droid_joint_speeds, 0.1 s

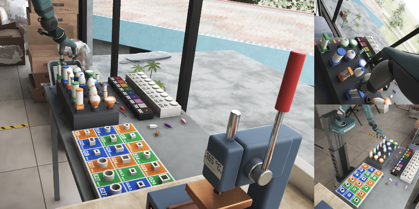R joints -26 33 127 -16 0, 488 230 263, -1 0 -100, 90 44 -1, 29, tips 15 16 124, 16 77 125, 6 43 74. Torso joints 937. Base. Camera 188 -1330 787, 42 80 -42, 90 -43 10

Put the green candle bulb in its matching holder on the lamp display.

[0.30, 0.36, -0.64, 0.32, 0.02, 0.69, 0.000, 0.000, 0.000, 0.000, 0.000, 0.000, 0.000, 0.000, 0.000, 0.000, 0.000, 0.000, 0.00]
